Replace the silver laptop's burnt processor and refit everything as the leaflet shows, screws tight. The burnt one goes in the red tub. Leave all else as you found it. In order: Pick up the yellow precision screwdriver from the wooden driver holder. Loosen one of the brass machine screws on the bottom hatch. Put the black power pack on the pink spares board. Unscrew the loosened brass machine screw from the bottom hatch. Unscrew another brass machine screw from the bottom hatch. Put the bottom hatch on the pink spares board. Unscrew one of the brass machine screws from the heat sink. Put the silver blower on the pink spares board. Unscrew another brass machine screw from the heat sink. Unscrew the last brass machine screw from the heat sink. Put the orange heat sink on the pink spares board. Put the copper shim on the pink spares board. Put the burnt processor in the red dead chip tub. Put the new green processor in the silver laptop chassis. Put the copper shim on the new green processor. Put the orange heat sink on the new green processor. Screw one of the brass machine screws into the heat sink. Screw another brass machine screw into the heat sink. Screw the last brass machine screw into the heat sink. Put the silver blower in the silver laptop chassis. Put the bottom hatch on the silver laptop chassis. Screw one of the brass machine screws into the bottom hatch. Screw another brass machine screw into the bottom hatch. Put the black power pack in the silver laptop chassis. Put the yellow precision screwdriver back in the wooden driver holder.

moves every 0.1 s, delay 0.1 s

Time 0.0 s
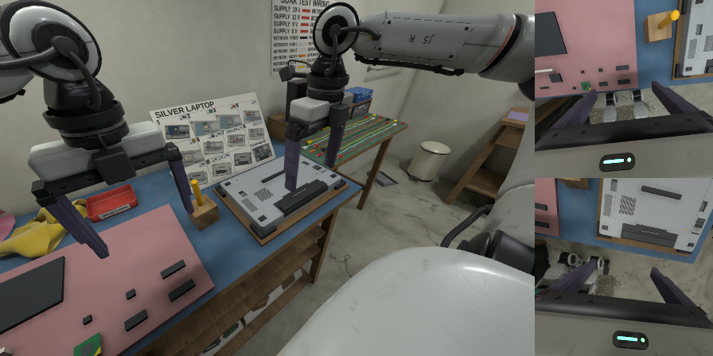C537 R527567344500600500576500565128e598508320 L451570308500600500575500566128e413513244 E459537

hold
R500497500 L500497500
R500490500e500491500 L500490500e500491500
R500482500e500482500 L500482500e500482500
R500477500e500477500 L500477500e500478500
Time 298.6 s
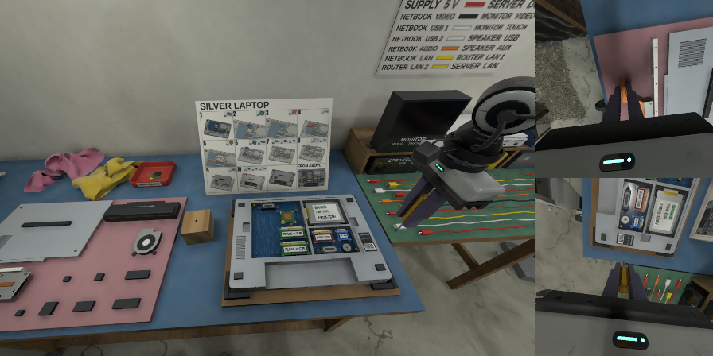C545 R581596315500600500494500600017e631520259 L337623278500600500493500600013e366541210 E500545

hold
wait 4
L500490500
L500481500
L500478500e501503497
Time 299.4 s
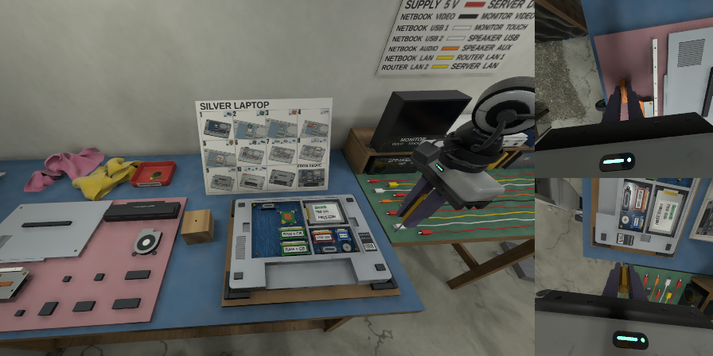C545 R581596315500600500494500600017e631520259 L337621278500600500494500600013e366540210 E500545

L500479500
L502480500
L506483501
L515488504
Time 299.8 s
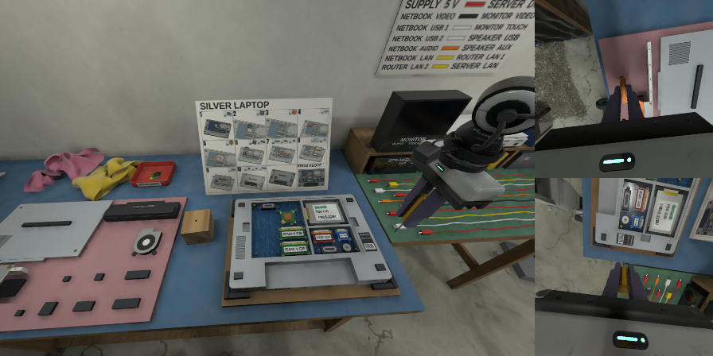C545 R581596315500600500494500600017e631520259 L337613278500600500493500600013e367541208 E500545

L525492507
L540496511
L552499514e499501504
L558500516e498501509
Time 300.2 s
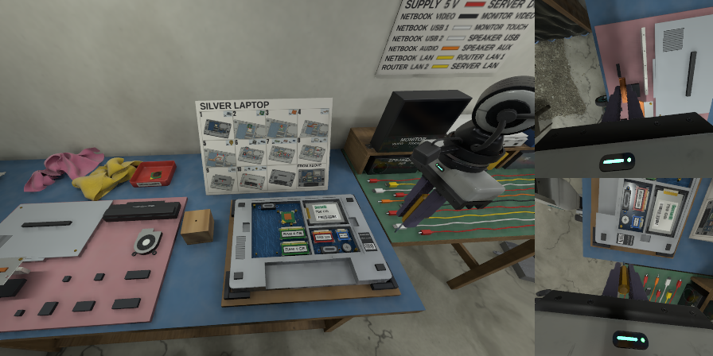C545 R581596315500600500494500600017e631520259 L348608281499600500493500600013e367540208 E500545

L559500517e497499513
L559500516e496497517
L559500516e496497523
L560500517e496497530
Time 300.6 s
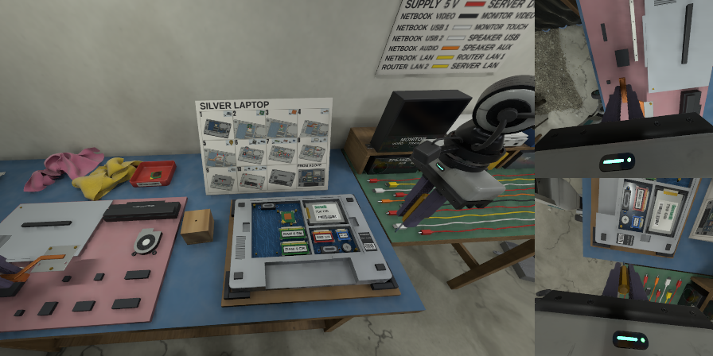C545 R581596315500600500494500600017e631520259 L374608288499600500493500600013e366540213 E500545

L560500517
L559500516
L559500516
L559500517
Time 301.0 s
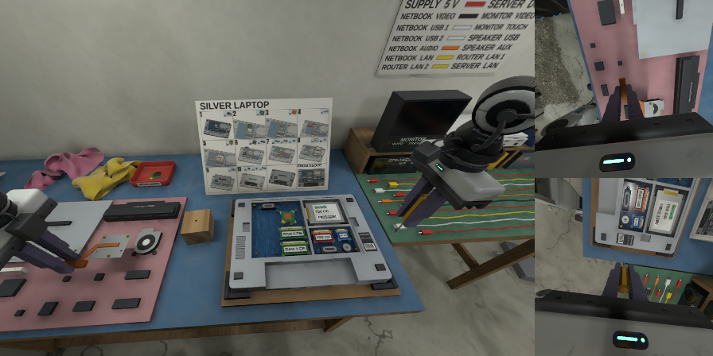C545 R581596315500600500494500600017e631520259 L400608295499600500493500600013e364538229 E500545

L559499517
L559499516e516490556
L559500516
L558500517
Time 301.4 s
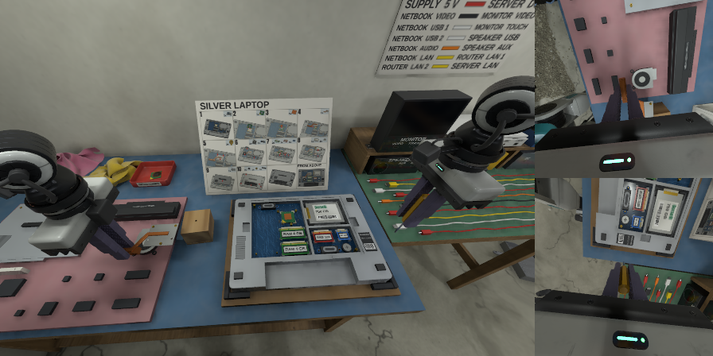C545 R581596315500600500494500600017e631520259 L426608302499600500494500600013e369535254 E500545

L559500516
L559499516
L559500516
L559500517
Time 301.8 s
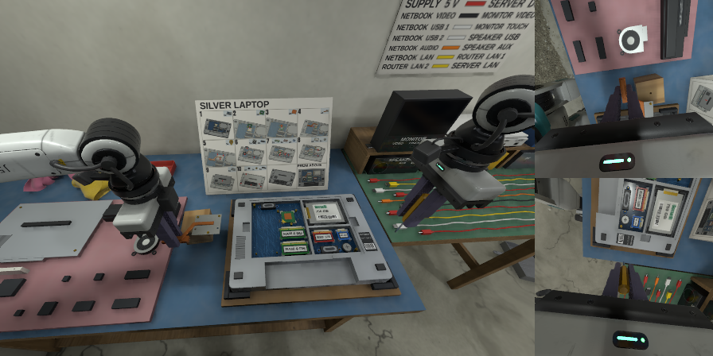C545 R581596315500600500494500600017e631520259 L448608308499600499493501600013e384532279 E500545

L558500517e548498537
L558499517e551496532
L558499516
L554499515
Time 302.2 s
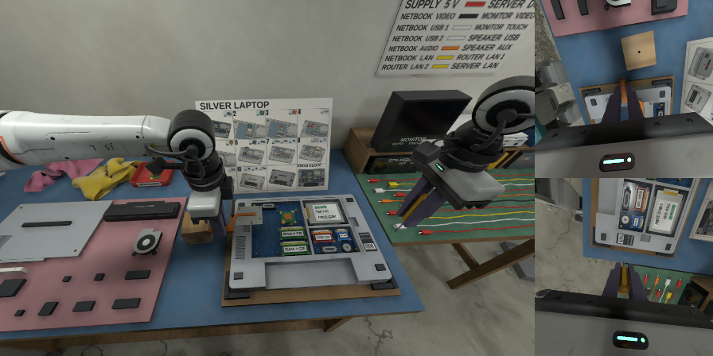C545 R581596315500600500494500600017e631520259 L477608316499600499493501600013e406532296 E500545

L547500514
L534504511
L521508508
L511513505
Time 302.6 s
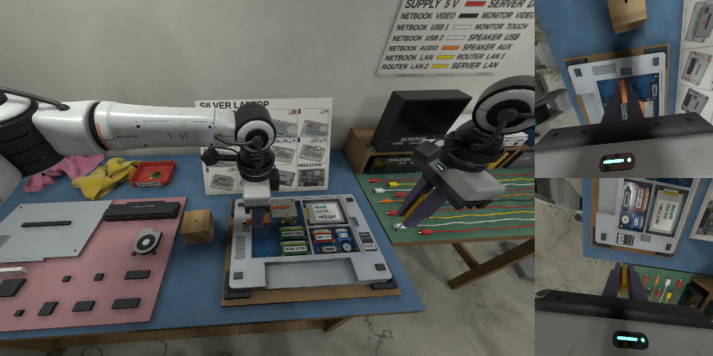C545 R581596315500600500494500600017e631520259 L498609321499600499493501600013e426533303 E500545

L505516503
L501518502
L500518501
L499511500
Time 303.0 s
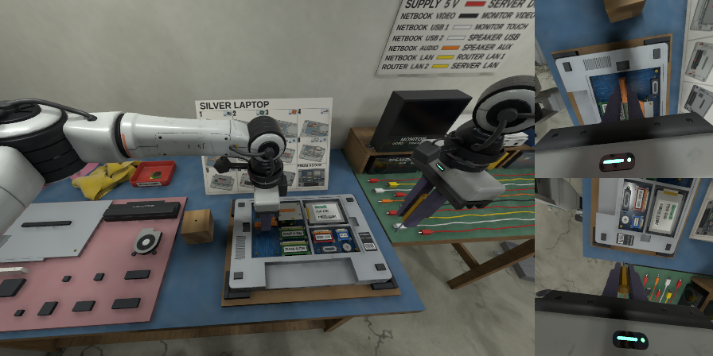C545 R581596315500600500494500600017e631520259 L501616323500600500493500600013e429537304 E500545

L499504500
L500500500
hold
hold
hold
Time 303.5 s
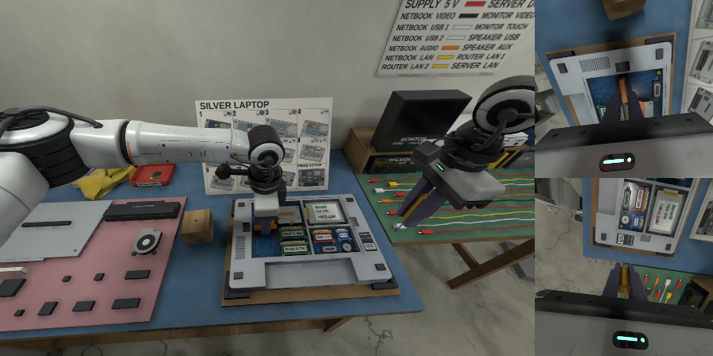C545 R581596315500600500494500600017e631520259 L501619323500600500493500600013e429538304 E500545

hold
L499501500500501500500
L499503501
L499503501
L500503501
hold
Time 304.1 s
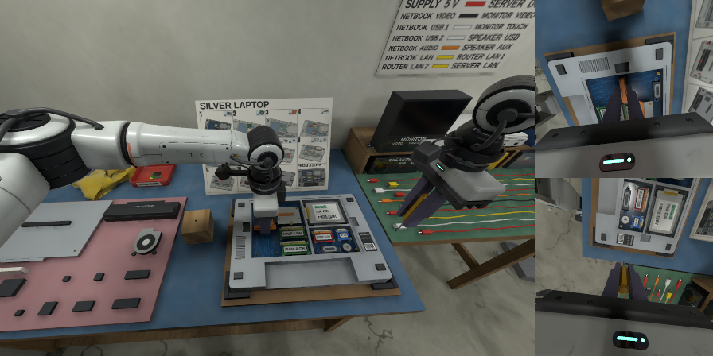C545 R581596315500600500494500600017e631520259 L500620323500600500494500600013e429539304 E500545

L499500499
L499500499
hold
L501500499
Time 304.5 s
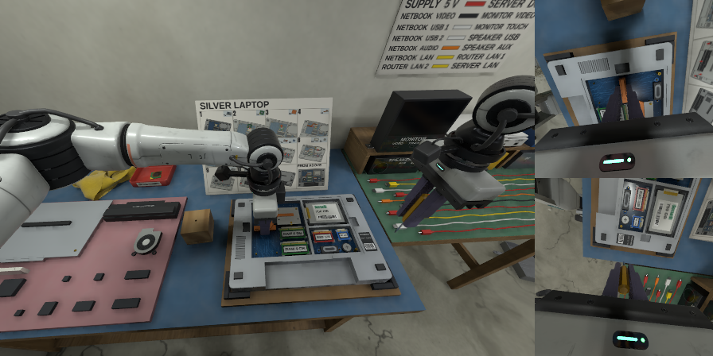C545 R581596315500600500494500600017e631520259 L500620323500600500494500600013e429539304 E500545

hold
hold
L501500500
L501500501
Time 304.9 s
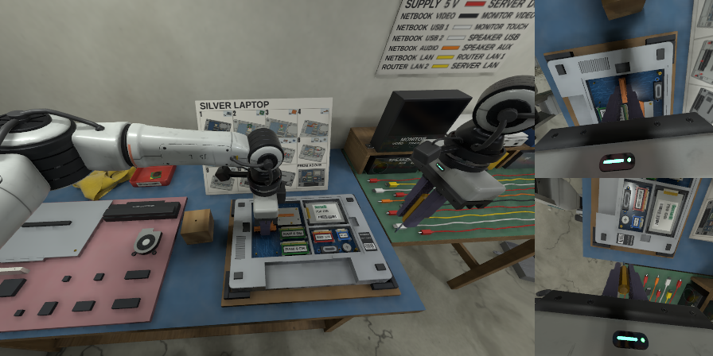C545 R581596315500600500494500600017e631520259 L500620323500600500494500600013e429539304 E500545

hold
L499500501
hold
L499500500
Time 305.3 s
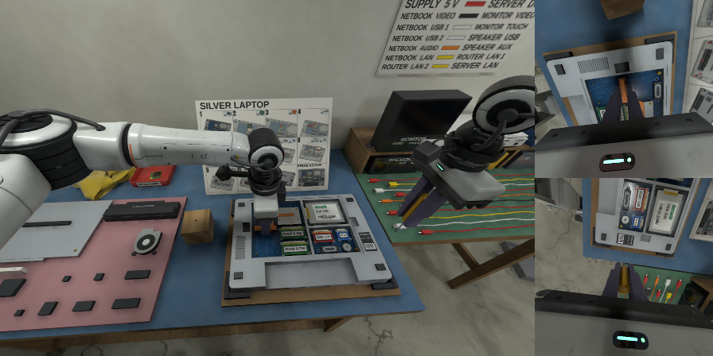C545 R581596315500600500494500600017e631520259 L500620323500600500494500600013e429539304 E500545

hold
L499500499
hold
L500500499
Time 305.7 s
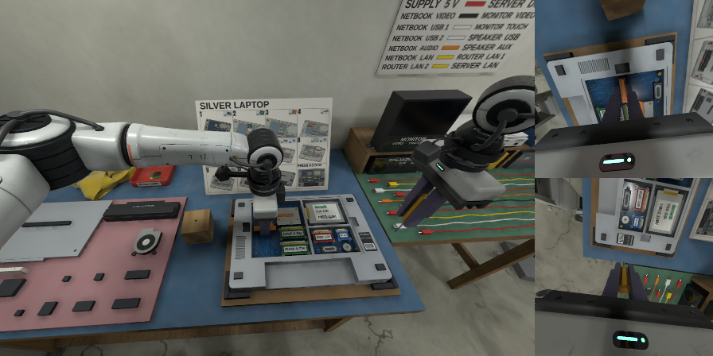C545 R581596315500600500494500600017e631520259 L500620323500600500494500600013e429539304 E500545

L501500499
L502500500
hold
hold
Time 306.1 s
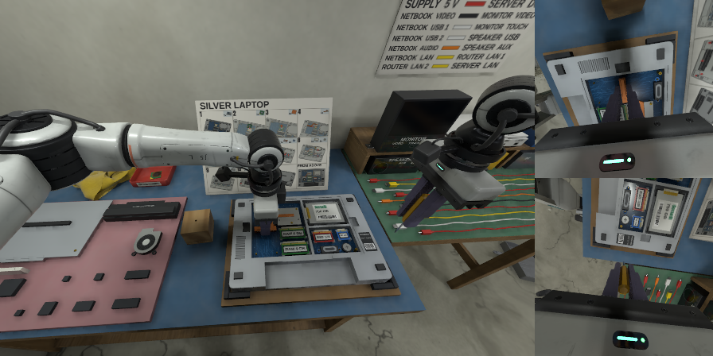C545 R581596315500600500494500600017e631520259 L501621323500600500494500600013e429539304 E500545

L500500501
hold
L499500501
L499500500
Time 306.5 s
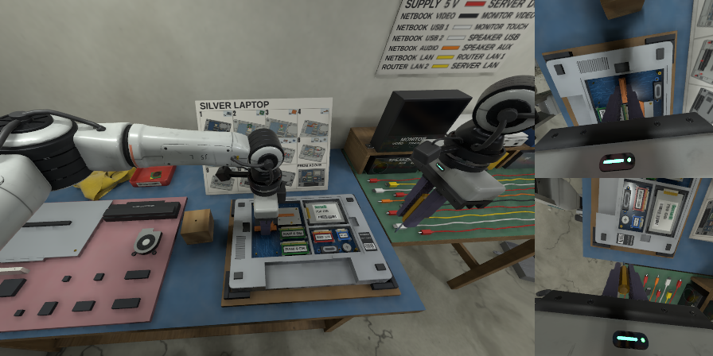C545 R581596315500600500494500600017e631520259 L501621323500600500494500600013e429539304 E500545

hold
hold
L500501500
L500502500
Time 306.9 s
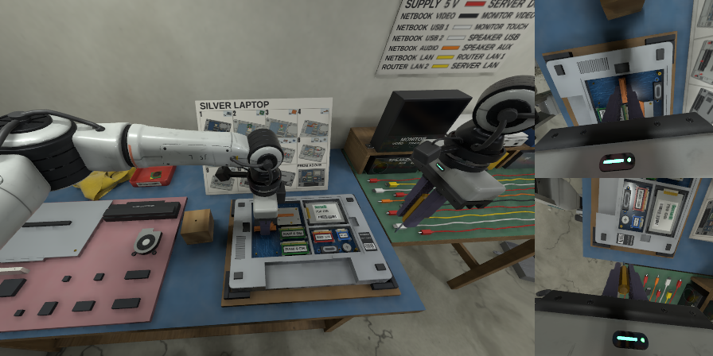C545 R581596315500600500494500600017e631520259 L500621323500600500494500600013e429539304 E500545

L500502500
L500502500
hold
L500501500
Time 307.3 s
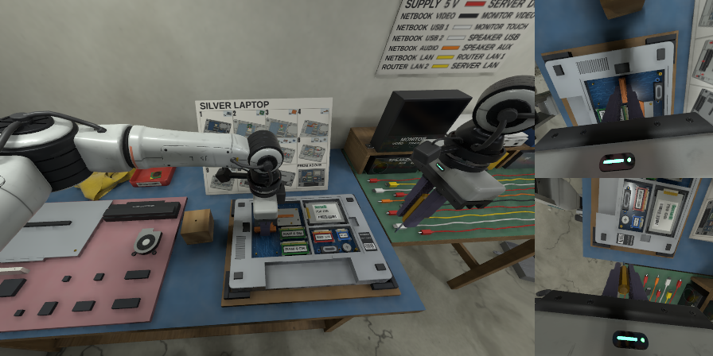C545 R581596315500600500494500600017e631520259 L500621323500600500494500600013e429540304 E500545

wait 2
R492500503500477500500 L500500500500500500513
R482500506500453500500
R476500508500445499500e487492521 L500494500
R474500509500445500500e485492522 L500487500
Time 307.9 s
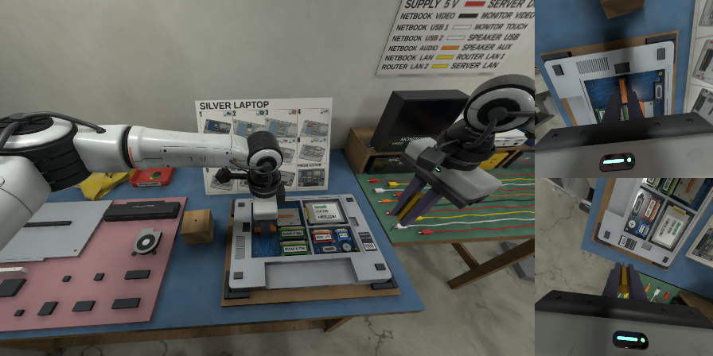C545 R577596316500600500460500592017e629519263 L500622323500600500494500600021e429540304 E500545

R471499510500444501500e483493523 L499478499
R468499510500444501500 L497473500500501500540
R466500511501444501500 L487476499500504500540
R465500512501444501500 L475483498500507500535
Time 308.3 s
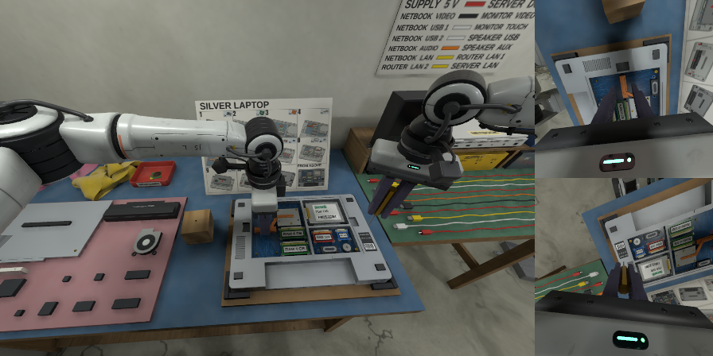C545 R565596320500600499405501531017e621516273 L500613323500600500495500600047e428535304 E500545

R465500512500444500500e476499525 L459491497499511500500
R465500511500444500500e474498524 L447497496499515500500
R465500511500444501500e476501521 L441500494500517501500
R466499511501445501500e475503520 L440501494500517501500
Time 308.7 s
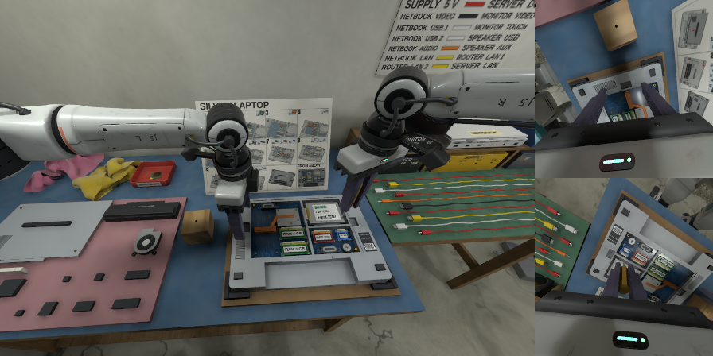C545 R549596325501600499414500449017e611516285 L483608321501600500511500599082e412533299 E500545

R466500512501445501500e474504519 L441501495499517501500
R466500512500444500500 L441500495499517501500
R466500511500444500500 L441500495500517501500
R466500511500444501500 L441500495500517500500
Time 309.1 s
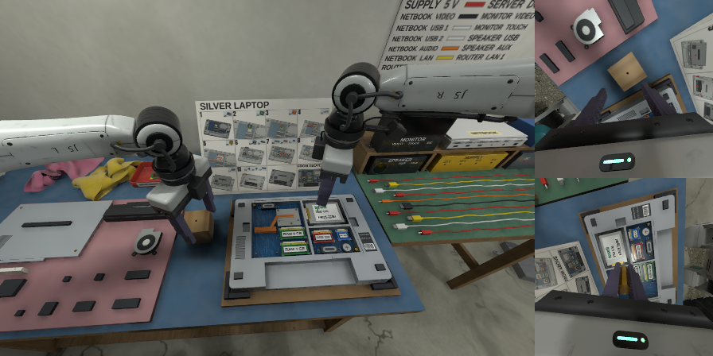C545 R534596330500600500481500402017e599518294 L457609319500600500537500593082e390533285 E500545

R468500511500444501500 L442500494499517501500
R471500510501444500500 L445500495499516501500e474498462
R474500509501444500500e475504509 L454503496500513501500
R476500507500444500500e477502507 L466507497500510501500
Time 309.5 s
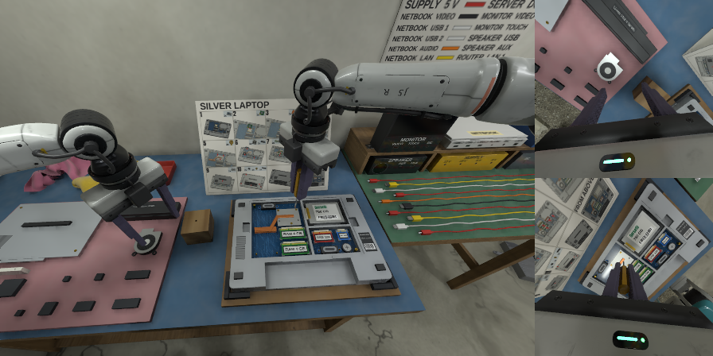C545 R520596335500600500561500421017e586521300 L432608317501600500559500581082e375534267 E500545

R481502506500444500500 L481514498500506501500
R486504505500444500500 L493518500
R491506504500444501500 L499512500
R494508502500444501500
